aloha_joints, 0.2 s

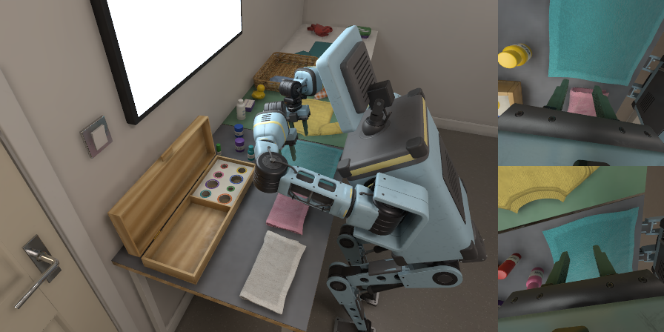R joints 145 50 -101 111 -63 97 -29, 437 -235 82, -27 0 -96, -96 0 27, 45. L joints 134 5 -87 85 113 -97 -7, 442 -48 82, -27 0 -96, -96 -1 27, 45. Torso joints 259. Base. Camera 204 958 899, 29 -71 -64, -93 -36 -2
[2.338, 0.082, -1.511, 1.482, 1.976, -1.692, -0.127, 0.41, 2.536, 0.871, -1.759, 1.938, -1.101, 1.695, -0.512, 0.41, 0.259, 0.000, 0.000, 0.000]

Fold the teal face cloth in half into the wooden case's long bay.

[2.347, 0.088, -1.522, 1.593, 1.927, -1.639, -0.037, 0.43, 2.542, 0.938, -1.756, 2.059, -1.159, 1.648, -0.464, 0.43, 0.259, 0.000, 0.000, 0.000]
